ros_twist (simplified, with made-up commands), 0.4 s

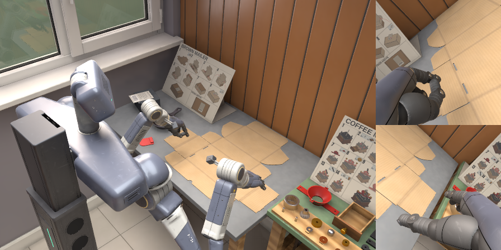R 387 -341 179, 0 0 -100, 100 0 0, 76, tips 73 39 113, 24 129 111, 4 130 120, -14 122 116, -31 108 100. L 475 88 128, 0 0 -100, -100 0 0, 0, tips 33 -78 94, 28 -106 124, 5 -40 64, -10 -38 59, -22 -38 55. Base. Camera -393 -818 1175, 57 55 -61, 70 -72 1

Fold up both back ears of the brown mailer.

right_twist: {linear: {x: 0.000, y: 0.000, z: 0.000}, angular: {x: 0.00, y: 0.00, z: 0.00}}
right_gripper: {position: 0.029}
right_thumb: {thumb_x: -0.041, thumb_y: 0.071, thumb_z: -0.042}
right_index: {index_x: 0.002, index_y: 0.001, index_z: -0.001}
right_middle: {middle_x: 0.002, middle_y: 0.014, middle_z: -0.012}
right_ring: {ring_x: -0.004, ring_y: 0.022, ring_z: -0.017}
right_little: {little_x: -0.013, little_y: 0.017, little_z: -0.017}
left_twist: {linear: {x: 0.000, y: 0.000, z: 0.000}, angular: {x: 0.00, y: 0.00, z: 0.00}}
left_gripper: {position: 0.000}
left_thumb: {thumb_x: 0.000, thumb_y: 0.000, thumb_z: 0.000}
left_index: {index_x: 0.000, index_y: 0.000, index_z: 0.000}
left_middle: {middle_x: 0.000, middle_y: 0.000, middle_z: 0.000}
left_ring: {ring_x: 0.000, ring_y: 0.000, ring_z: 0.000}
left_little: {little_x: 0.000, little_y: 0.000, little_z: 0.000}
cmd_vel: {linear: {x: 0.000, y: 0.000}, angular: {z: 0.000}}
